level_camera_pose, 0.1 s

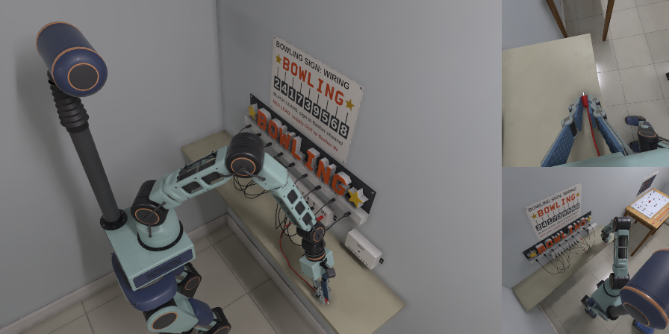R 254 1181 622, 23 93 -27, -76 0 -65, 13. Base. Camera 1205, 0 68 73, 100 -1 0
R563795405523593473424500435013 B500500500

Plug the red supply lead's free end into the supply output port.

R564793406524593473425500434000
